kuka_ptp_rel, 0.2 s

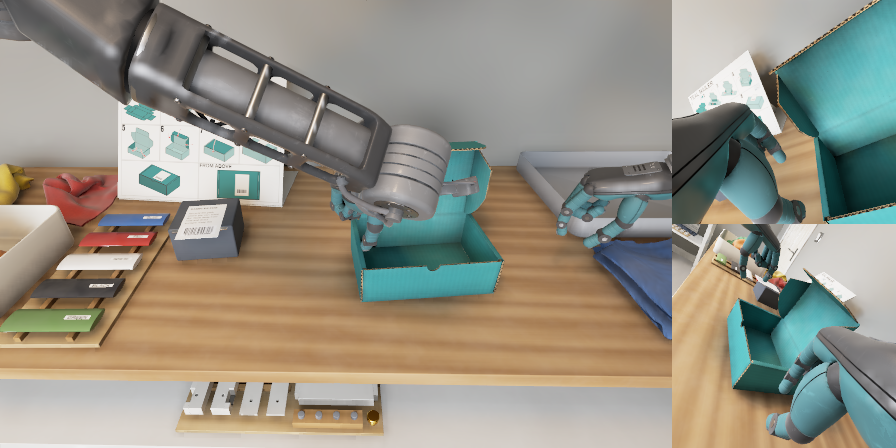R joints -40 68 -81 98 -124 -53 128, -137 -254 126, 14 21 -97, 55 79 26, 14, tips 15 27 124, 15 67 125, 7 43 74, -10 40 66. L joints -53 27 -70 95 81 83 -59, -88 82 147, 26 4 -97, -95 -16 -26, 30, tips 15 -16 124, 15 -77 125, 6 -43 74, -10 -40 66. Torso joints 591. Base. Camera -553 188 471, 82 -13 -55, -16 -99 -1

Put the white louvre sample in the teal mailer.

R: GRIP(13.9)
L: GRIP(29.8)
SET_base({forward 0.0, left 0.0, turn_left 5.61})
